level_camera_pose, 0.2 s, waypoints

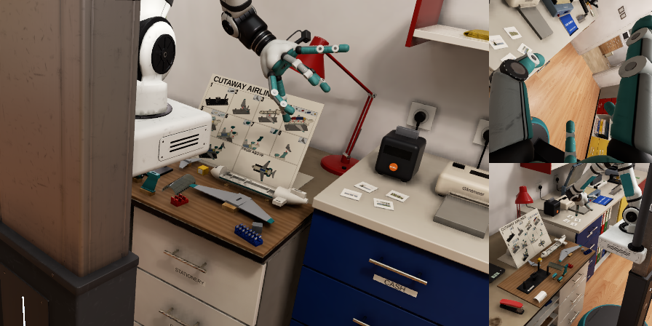R 192 272 1120, 73 49 -47, -53 -2 -85, 131, tips 0 -74 147, 113 -36 129, 43 59 147, -43 59 147, -113 -36 129. Base. Camera 661, 5 39 92, 99 -13 0
R548568530573549453447498415131t500500500i500500500m500500500r500500500l500500500 B500500500

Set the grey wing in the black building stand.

R547573529566557450426535442103t500510500i500500499m490486500r510486500l500500499
